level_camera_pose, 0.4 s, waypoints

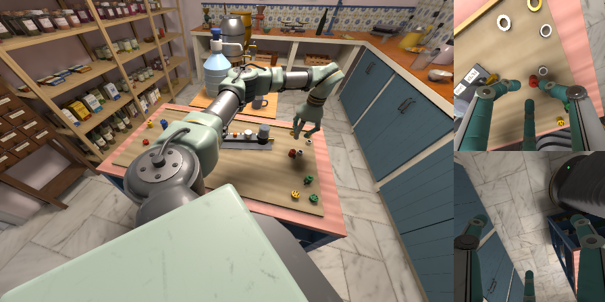R 509 302 -233, 0 100 0, -48 0 87, 142, tips 0 -82 147, 71 41 147, -71 41 147. L 318 445 501, -1 100 0, 97 1 -24, 35, tips 0 27 147, 22 -13 146, -22 -12 146. Base. Head 61 48. Camera 570, 0 74 67, 100 0 0
R627576192500600500452500587142t500500500i500500500m500500500 L580611375499600500597501476035t500500500i500500500m500500500 B500500500 E500500

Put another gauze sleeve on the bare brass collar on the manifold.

L588624370500600500600501509034t500499500
